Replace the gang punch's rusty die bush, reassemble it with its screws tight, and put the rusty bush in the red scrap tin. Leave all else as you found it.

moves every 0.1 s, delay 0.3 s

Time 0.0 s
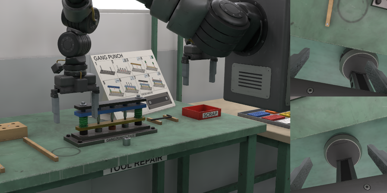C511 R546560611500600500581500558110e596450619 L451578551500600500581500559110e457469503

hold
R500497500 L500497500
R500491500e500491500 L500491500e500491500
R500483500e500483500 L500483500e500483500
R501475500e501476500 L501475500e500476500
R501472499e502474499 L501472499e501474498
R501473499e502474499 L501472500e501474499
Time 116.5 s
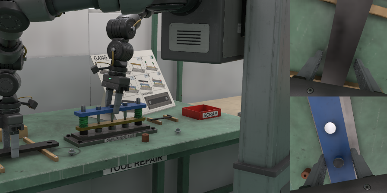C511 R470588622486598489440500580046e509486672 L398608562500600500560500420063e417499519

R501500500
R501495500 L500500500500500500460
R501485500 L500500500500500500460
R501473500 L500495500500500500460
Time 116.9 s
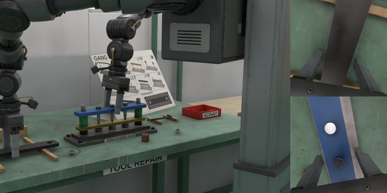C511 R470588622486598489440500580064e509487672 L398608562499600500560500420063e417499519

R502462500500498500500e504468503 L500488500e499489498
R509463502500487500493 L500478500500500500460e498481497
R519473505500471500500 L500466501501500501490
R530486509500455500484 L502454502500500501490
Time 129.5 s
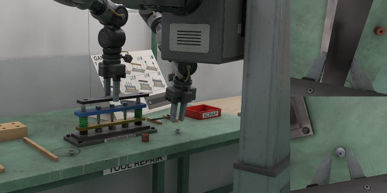C511 R530599633490598514579500561030e509501670 L470578622499600499559500419046e442483575

L500509500
hold
hold
L500504500
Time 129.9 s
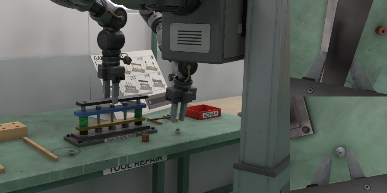C511 R530599633490598514579500561030e509501670 L470579622499600500559500419046e442484575

L500499500
L500493500
L500489500
L501489500
L502492499
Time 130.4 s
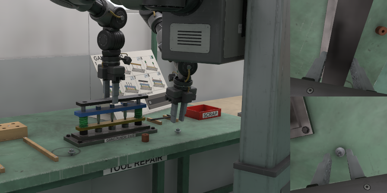C511 R530599633490598514579499561030e509501670 L470579622499600499559500419046e442484575

hold
hold
hold
hold
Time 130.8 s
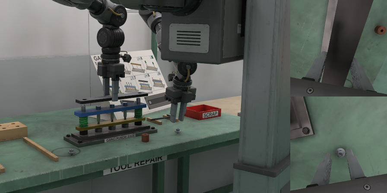C511 R530599633490598514579499561030e509501670 L470577622499600499559500419046e442482575

L504499501
L506502503501499500500
L506505503
L503507502
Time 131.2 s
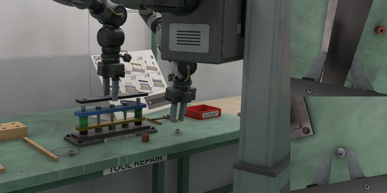C511 R529599633490598514579499561030e509501670 L470577622499600499559500419046e442482575

Re500500499 L501507500e503504503
Re500500498 L500509500e503505503
Le502506502
hold
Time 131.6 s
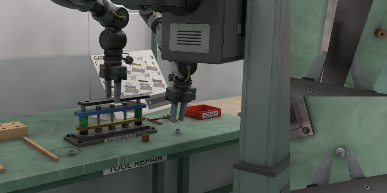C511 R530599633490598514579500561030e509501670 L472579623499600499560500420046e443484577

hold
hold
hold
L500504500
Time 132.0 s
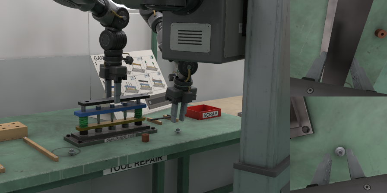C511 R530599633490598514579499561030e509501670 L472579623499600500560500420046e443484577

L500500499
L498496498
L495493496
L493493494
L493494493
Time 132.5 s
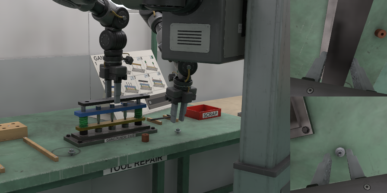C511 R530599633490598514579500561030e509501670 L472579623499600499560500420046e443484576

L496496495
hold
L500497500
hold
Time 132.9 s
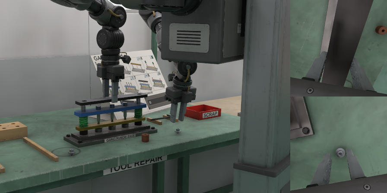C511 R529599633490598514579499561030e509501670 L469578621499600500560500420046e441483574

hold
hold
L501501499499500500500
L501505500
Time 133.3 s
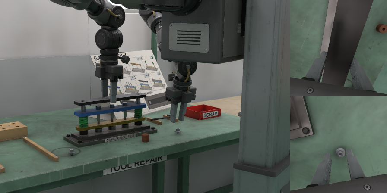C511 R529599633490598514579500561030e509501670 L468578621499600500560500420046e440483574

L501508500
L500506500
L501503499
hold
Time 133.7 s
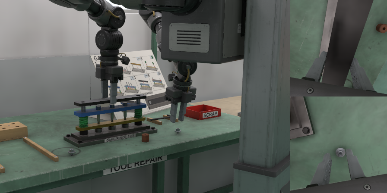C511 R529599633490598514579499561030e509501670 L469580621499600499560499420046e441484575

hold
hold
L501501500500501500518
hold
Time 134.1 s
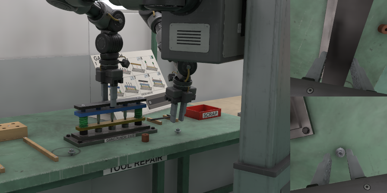C511 R529599633490598514579499561030e509501670 L468582620499600499560500420046e441485575

hold
hold
L500499500
L500490500
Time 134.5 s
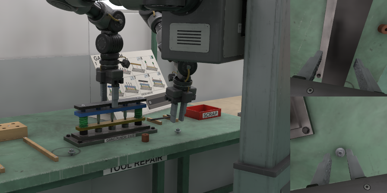C511 R530599633490598514579499561030e509501670 L469582621499600499559500419064e441486575

L499481498500499500493
L493475490500494500500
L485475480499487500478e484479480
L472483464499477500500e476477467
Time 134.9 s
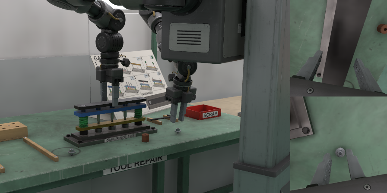C511 R529599633490598514579499561030e509501670 L469579621499600499560500420061e441483574

L462492451500469500488e468483452
L457499443500464500500e463494440
L458502443500463499500e467501438
L466511447500463500500
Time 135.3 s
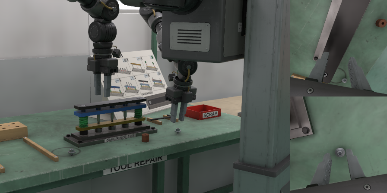C511 R530599633490598514579500561030e509501670 L459572608499600499580500439030e432476562

L477522452499464500500
L488535457499464500500
L495544462499464500500
L499547465500465500500
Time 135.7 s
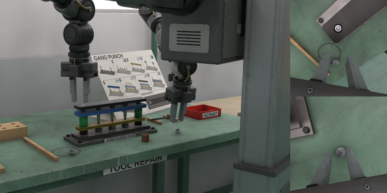C511 R529599633490598514579499561030e509501670 L445576587500600499599500486030e421479539

L499543468500468500500
L500533475500476500500e498525479
L500522483500484500500e499514486
L500511492500492500500
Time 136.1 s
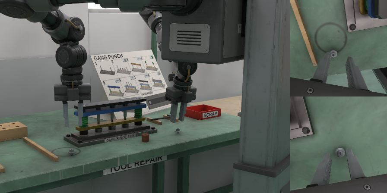C511 R529599633490598514579500561030e509501670 L444593572501600499594499533030e418494527

L501504498500497500500
hold
L500499500
hold
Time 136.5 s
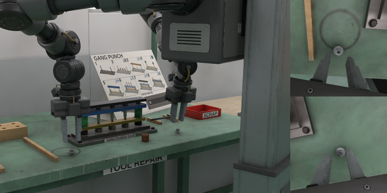C511 R530599633490598514579500561030e509501670 L444599568501600499588499547030e418498523

R501504499497500498493 L499504500500500501493
R503512497490500493500e543513548 L499512500501500501500
R504518498487500491500e557521557 L500518500501500501500
R503520501490500494500e549525541 L500518501
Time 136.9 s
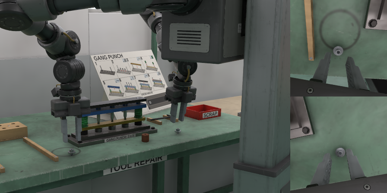C511 R530599633490599513579499561030e510501671 L444599568501600499588499547030e418498523

R501515500495499497500e529521521 L500513501
R500507499498500499500 L499507499
hold
R500500499
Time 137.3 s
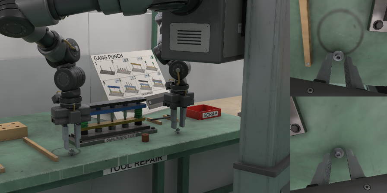C511 R531606633500600500579500561025e527510687 L444606568500600500588500547023e418503523

hold
hold
hold
hold
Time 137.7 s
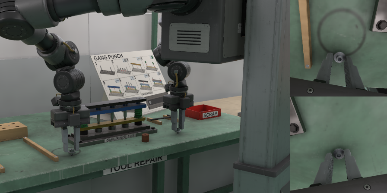C511 R531607632500600500579500561023e529511688 L444607568500600500588500547023e419503523

hold
hold
hold
R499501500 L500500501
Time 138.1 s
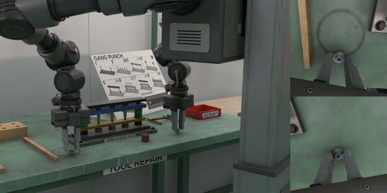C511 R531607632500600500579500561023e529511688 L444607568500600500588500547023e419503523

R499501500
hold
hold
R500500500500500500477 L500500500500500500477
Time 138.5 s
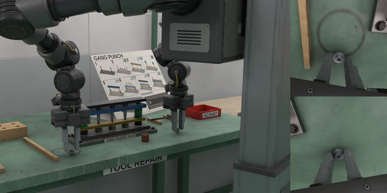C511 R530607632500600500579500561023e529511688 L444607568500600500588500547023e419503523

hold
hold
hold
hold
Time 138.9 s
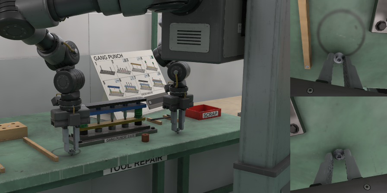C511 R530607632500600500579500561022e529511688 L444607568500600500588500547012e419503523

hold
R501498500 L500499500
R500491500 L500492500
R499482501 L500482502
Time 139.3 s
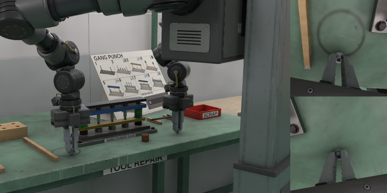C511 R530607632500600500579500561010e529511688 L444607568500600500588500547012e419503523

R491471502 L501470509
R484462504 L501461517
R474455507 L501455527
R470452509e494443502 L501452533e503465527
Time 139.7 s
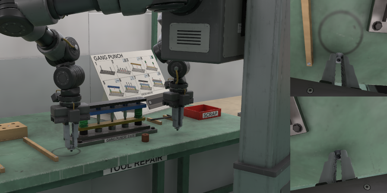C511 R529601633500600500579500561010e527506688 L443601569500600500588500547012e418499524

R466450510 L502450536e505461528
R465453510 L502453537e507464528
R459463508 L504463541e511473533
R455475507 L507475545
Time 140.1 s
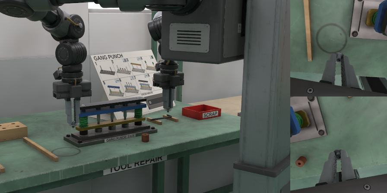C511 R518582636500600500579500561010e525484689 L444582581500600500588500547012e419486533

R455489506 L508489545
R459498505 L507497540
R472505503 L505505527
R485508501 L503508514501500501500
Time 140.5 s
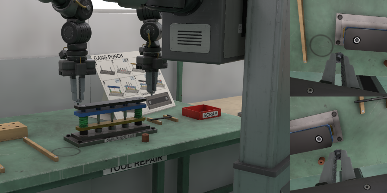C511 R501571639500600500579500561010e524473687 L446571598500600500588500547012e424478547

R495506500 L502507504
R499503499
hold
hold
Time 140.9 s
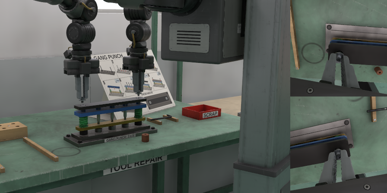C511 R493573640500600500579500561010e521475685 L447573605500600500588500547012e427481554

hold
R501502500 L500502500
R502504500 L500505500
R502506500 L501506500
